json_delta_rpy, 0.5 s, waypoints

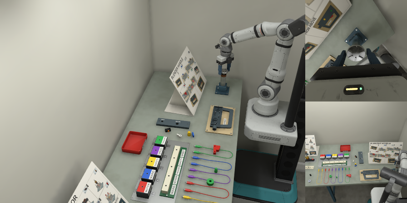R 348 -102 158, 0 0 -100, -63 -77 0, 64. Base. Camera 202 1760 1269, 27 -76 -59, -95 -30 -5

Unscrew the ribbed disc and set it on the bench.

{"arm": {"position": {"x": 0.4, "y": 0.3, "z": 0.0}, "rotation": {"roll": 0.0, "pitch": 0.0, "yaw": -55.5}}, "base": {"forward": -0.2, "left": 0.0, "turn_left": 0.0}}
